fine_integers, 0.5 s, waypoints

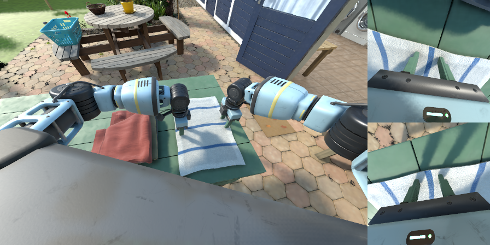R 576 -100 822, 0 0 -100, -91 -42 0, 47. L 479 112 824, -1 0 -100, 91 42 -1, 48. Base. Head 14 55. Camera 166 18 1338, 56 14 -82, 24 -97 0
57626,-10003,82177,26397,-16933,4,4694,47852,11208,82386,-16926,-26372,164,4787,0,0,0,2443,9588

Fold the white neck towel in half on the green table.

57658,-9985,81637,26399,-16929,-1,4694,47846,11211,81855,-16924,-26372,163,4787,-12,10,0,2427,9584
